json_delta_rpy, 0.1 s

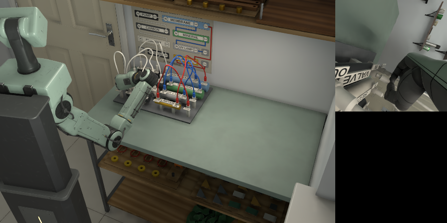R 718 -30 123, 86 30 -41, -40 90 -16, 0, tips 24 45 129, 25 62 131, 8 55 75, -14 52 67. Base. Camera -783 -624 1249, 74 18 -65, 21 -98 -4

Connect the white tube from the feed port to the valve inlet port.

{"arm": {"position": {"x": -0.9, "y": -2.3, "z": 1.0}, "rotation": {"roll": 2.5, "pitch": -1.2, "yaw": -1.0}, "grip": 0.01, "thumb": {"thumb_x": 0.4, "thumb_y": 1.6, "thumb_z": -1.6}, "index": {"index_x": 0.4, "index_y": -1.3, "index_z": -1.7}}}
